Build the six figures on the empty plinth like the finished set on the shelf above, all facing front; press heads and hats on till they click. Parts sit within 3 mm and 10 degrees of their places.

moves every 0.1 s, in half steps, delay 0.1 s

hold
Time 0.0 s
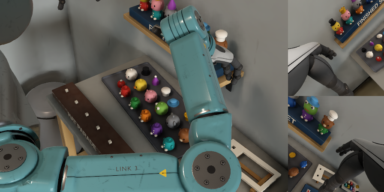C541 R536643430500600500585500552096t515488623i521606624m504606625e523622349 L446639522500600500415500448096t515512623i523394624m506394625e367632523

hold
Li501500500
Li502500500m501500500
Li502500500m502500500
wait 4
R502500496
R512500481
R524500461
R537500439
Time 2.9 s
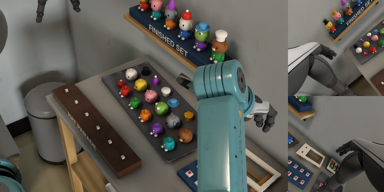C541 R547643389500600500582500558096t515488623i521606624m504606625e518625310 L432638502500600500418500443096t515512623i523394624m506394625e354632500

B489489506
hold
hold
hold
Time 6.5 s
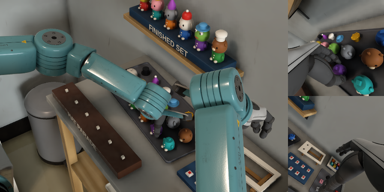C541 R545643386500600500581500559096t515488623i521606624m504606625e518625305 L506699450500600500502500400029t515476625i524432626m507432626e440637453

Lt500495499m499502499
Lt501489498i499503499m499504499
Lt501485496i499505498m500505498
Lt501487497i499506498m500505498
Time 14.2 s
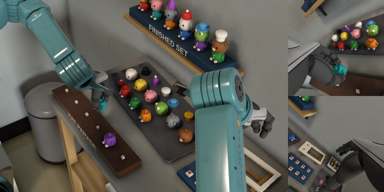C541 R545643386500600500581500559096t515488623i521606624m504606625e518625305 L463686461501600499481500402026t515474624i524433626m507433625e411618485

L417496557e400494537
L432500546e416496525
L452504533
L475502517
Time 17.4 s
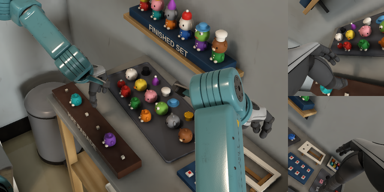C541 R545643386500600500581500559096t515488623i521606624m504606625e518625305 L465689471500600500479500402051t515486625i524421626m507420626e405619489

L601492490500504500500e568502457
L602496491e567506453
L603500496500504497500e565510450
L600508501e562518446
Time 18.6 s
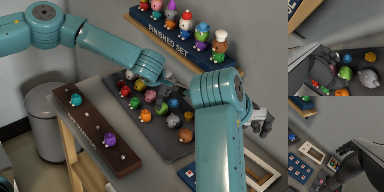C541 R545643386500600500581500559096t515488623i521606624m504606625e518625305 L509691471500600500476500403051t515486625i524421626m507420626e434625465

hold
L501522502t500493500i500505500m500505500
L501540502500502500500
L500540500i500506500m500506500
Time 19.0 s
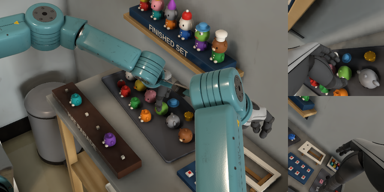C541 R545643386500600500581500559096t515488623i521606624m504606625e518625305 L509694471500600500476500403045t515483625i524423626m507423626e434626465

L500526500t500495500i500506500m500506500
Lt500496500i500506500m500506500
L500504500t500499500i500507500m500506500
Lt501492499i499505499m500504499
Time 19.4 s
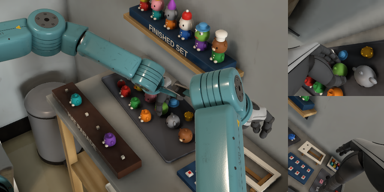C541 R545643386500600500581500559096t515488623i521606624m504606625e518625305 L510698471500600500475500403035t515479625i524429626m507429626e435630464

L500502500t502476493i498511497m499510496
Lt504461485i497517494m499516493
Lt505459483i498519493m499517492
Lt505459483i498522493m499520492
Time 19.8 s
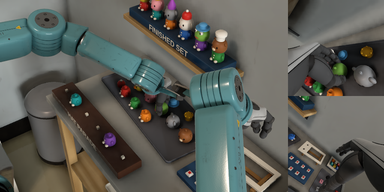C541 R545643386500600500581500559096t515488623i521606624m504606625e518625305 L510698471500600500475500403031t515477624i524430626m506430625e435630464

hold
hold
L500494500i496522493
L499470498500498500500
L492444493500496500500e499462508
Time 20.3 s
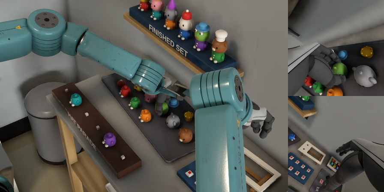C541 R545643386500600500581500559096t515488623i521606624m504606625e518625305 L510698471500600500475500403031t515476624i525431626m506430625e435630464

L470438468500488500500
L446446443500478500500
L430458430500472500500
L425468424500468503500e498482501
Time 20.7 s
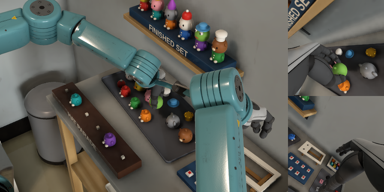C541 R545643386500600500581500559096t515488623i521606624m504606625e518625305 L503686464501600500484500401031t515476624i524430626m505430625e433622467

L424474422500468503500e504482495
L424478422500468503500e507470487
L424480422498470501500e511452479
L427484425498474501500e513444472
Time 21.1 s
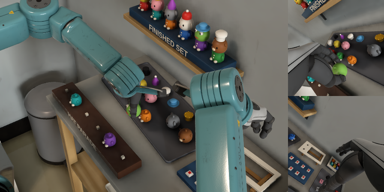C541 R545643386500600500581500559096t515488623i521606624m504606625e518625305 L487680448501600500507500400031t515476624i524430626m505430625e433617466

L439490438500484503500e512450470
L456496453500492503500e507460477
L475498474
L491500492
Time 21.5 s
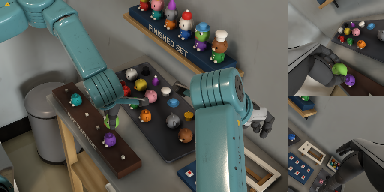C541 R545643386500600500581500559096t515488623i521606624m504606625e518625305 L475678435501600500519500402031t515476624i524430626m505430625e435607461

hold
hold
L500514497500506500500t504460484
L500528497501512502500
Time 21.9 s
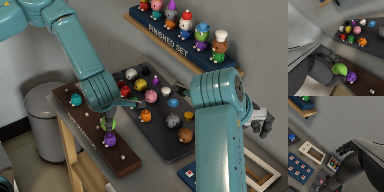C541 R545643386500600500581500559096t515488623i521606624m504606625e518625305 L473678434500600500520500402031t515476624i524430626m505430625e435606461

L502532499
L500526500500504500500
L500522500
L500520500
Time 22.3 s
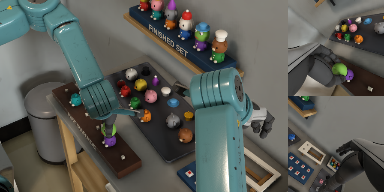C541 R545643386500600500581500559096t515488623i521606624m504606625e518625305 L474684434499600500514501401031t514476624i524431626m505431625e436610460

L500524500
L500528500500500500500
hold
L498524501
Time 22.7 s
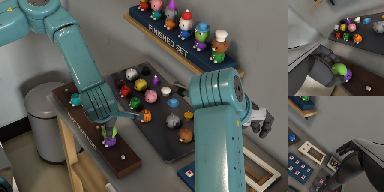C541 R545643386500600500581500559096t515488623i521606624m504606625e518625305 L474685434501600501514501401031t514476624i524431625m505431625e437611460

hold
hold
L498512501t504469489i498516495m500515494
L498508501t501489498i499506499m500505499
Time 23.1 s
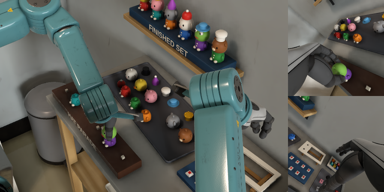C541 R545643386500600500581500559096t515488623i521606624m504606625e518625305 L474686434501600501514501401031t514476624i524431625m505431625e437611460

L500506500t500501500i500499500m500499500
L500502500t500501500
Lt500501500i500498500m500498500
Lt500501500i500498500m500498500
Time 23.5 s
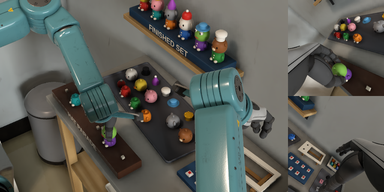C541 R545643386500600500581500559096t515488623i521606624m504606625e518625305 L474686434500600501514501401036t513480624i524429626m505429625e437611460

L500500500t500505500i500494500m500495500
L500494500t501510500i500491500m500490500
L501472502500508500500t501507500i500494500m501493500
L505452509500520500500t501503500m501497500
L516448530500544500500t501499500e467452529
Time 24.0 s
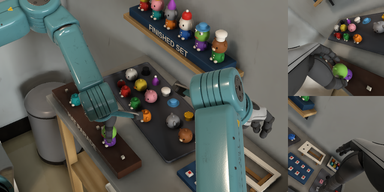C541 R545643386500600500581500559096t515488623i521606624m504606625e518625305 L474683434500600501512501401052t514487624i524421626m506420625e436610461

L531460552500566500500e448452548
L540488565500578500500
L546518568498582501500
L547538567500584500500e440520562
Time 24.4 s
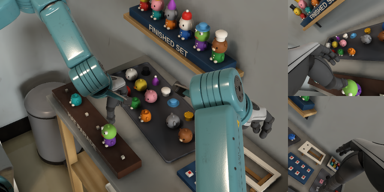C541 R545643386500600500581500559096t515488623i521606624m504606625e518625305 L480676443500600500469500405051t515486624i524421626m506420625e427602470

L549548563500584500500e445526553
L551550556500578500500e458532540
L551552552499566498500e475538527
L544544544499542498500
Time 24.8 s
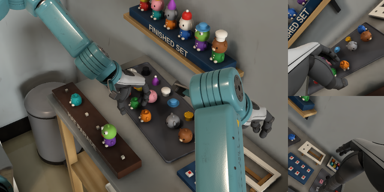C541 R545643386500600500581500559096t515488623i521606624m504606625e518625305 L490685456499600500420500440051t515486624i524421626m506420625e416607481

L535532531499518498500
L519518515
L508508504
hold
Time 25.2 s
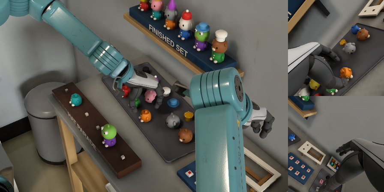C541 R545643386500600500581500559096t515488623i521606624m504606625e518625305 L497691463500600500410500456051t515486624i524421626m506420625e415612482

hold
L500504500t500497500i500503500m500503500
L498510501t500495500i500505500m500505500
L500526500t500495500i500506500m500505500
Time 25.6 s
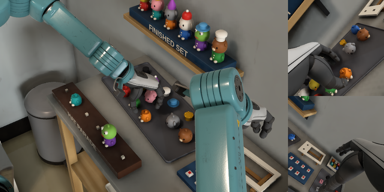C541 R545643386500600500581500559096t515488623i521606624m504606625e518625305 L498692463500600500410500456050t515486624i524421626m506421625e416613482

L500538500t500495500i500506500m500505500
L499534498t500496500i500506500m500505500
L500520500t500496500i500506500m500505500
L500510500t500496500i500506500m500505500
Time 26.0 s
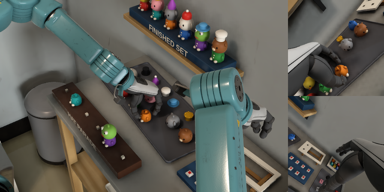C541 R545643386500600500581500559096t515488623i521606624m504606625e518625305 L498698463500600500410500456037t515480624i524429626m506427625e417617482

Lt500496500i500506500m500505500
Lt500495500i500506500m500505500
Lt500501500i500501500m500505500
Lt500497499i499503499m500501500
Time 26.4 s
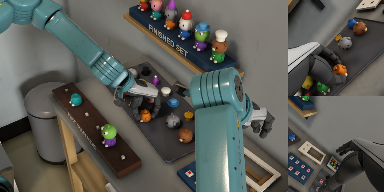C541 R545643386500600500581500559096t515488623i521606624m504606625e518625305 L498700463500600500410500456028t515477625i524435626m506433625e417618482

L500500500t501492498i499505498m500501499
Lt501486497i499507498m500503498
L497496500t501486497m500504498
L479484493i499507498e491482505
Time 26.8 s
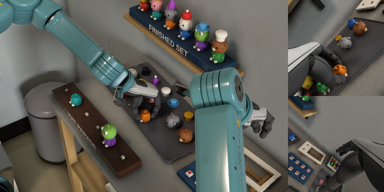C541 R545643386500600500581500559096t515488623i521606624m504606625e518625305 L498700463500600500410500456027t515477624i524435626m506434625e417618482

L456470489500496500500m500505498
L429464487500490500500
L410464489500486500500t502486497i498508498
L400466492500486500500e437474526
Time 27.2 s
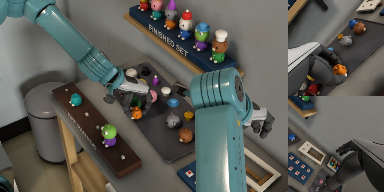C541 R545643386500600500581500559096t515488623i521606624m504606625e518625305 L489694461500600500412500453026t514476624i524436626m507434625e411613485

L398470493501486502500e437474524
L399474495500486503500e435482520
L405478498500486503500e434488519
L419484500e438492515
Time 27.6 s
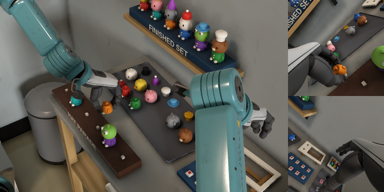C541 R545643386500600500581500559096t515488623i521606624m504606625e518625305 L467688460501600500417501444026t514476624i524435626m507434625e397609491

L440492501500496503500
L470496503
hold
L498500501
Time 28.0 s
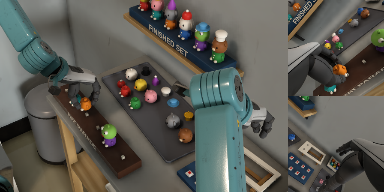C541 R545643386500600500581500559096t515488623i521606624m504606625e518625305 L454685460500600500420500440026t514476624i524435626m507434625e386608493

hold
L500504500500498500500
L501516502500492500500
L503530500500488500500
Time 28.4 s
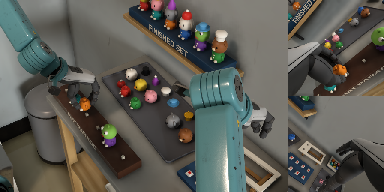C541 R545643386500600500581500559096t515488623i521606624m504606625e518625305 L454686460500600500420500439026t514476624i524435626m507434625e386608493

L503534500500490500500
L500530500
L500524500
L500518500
